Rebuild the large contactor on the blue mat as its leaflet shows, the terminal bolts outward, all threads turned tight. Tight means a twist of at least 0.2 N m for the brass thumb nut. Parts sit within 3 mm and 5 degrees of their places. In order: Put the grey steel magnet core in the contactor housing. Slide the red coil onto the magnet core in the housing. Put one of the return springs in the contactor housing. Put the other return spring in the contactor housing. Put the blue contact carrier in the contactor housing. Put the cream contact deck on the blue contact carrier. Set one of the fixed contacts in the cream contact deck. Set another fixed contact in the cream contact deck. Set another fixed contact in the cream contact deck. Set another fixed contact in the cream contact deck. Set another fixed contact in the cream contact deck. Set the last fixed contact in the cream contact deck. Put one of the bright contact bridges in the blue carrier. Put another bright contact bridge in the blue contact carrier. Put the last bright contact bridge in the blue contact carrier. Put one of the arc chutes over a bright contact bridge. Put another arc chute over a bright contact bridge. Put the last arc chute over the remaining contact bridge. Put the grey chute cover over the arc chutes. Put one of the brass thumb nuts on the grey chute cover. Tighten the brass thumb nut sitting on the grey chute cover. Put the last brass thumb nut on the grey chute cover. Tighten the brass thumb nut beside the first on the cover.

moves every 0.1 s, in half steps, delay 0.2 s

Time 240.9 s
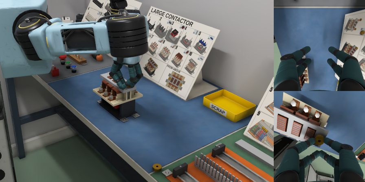C528 R491636518494600493577500436018t518483630i519517630m481505626r481495626e494568447 L482630591500600500580500560045t519531631i519470631m481470631r481530631e426547636

R492498521500652500500
R497498523500652500500
R503498522500652500500
R506498519500648500500
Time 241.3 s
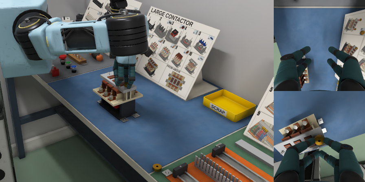C528 R489636522491600499506500400017t518483630i519517630m481505626r481495626e494567447 L482630591500600500580500560045t519531631i519470631m481470631r481530631e426547636

R506498515500624498500e498488504
R505498511500598498500
R505498507500574498500
R505498505500564500500
